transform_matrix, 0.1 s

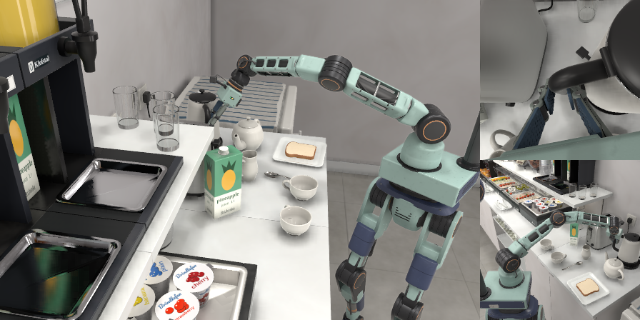R 407 -687 148, 51 -26 -82, -52 -86 -5, 20. Camera 1410 434 873, -63 -59 -50, -70 72 3
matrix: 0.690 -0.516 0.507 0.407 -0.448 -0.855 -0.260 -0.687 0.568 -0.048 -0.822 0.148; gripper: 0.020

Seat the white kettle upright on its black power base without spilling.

matrix: 0.710 -0.517 0.478 0.404 -0.434 -0.856 -0.281 -0.690 0.555 -0.008 -0.832 0.140; gripper: 0.000
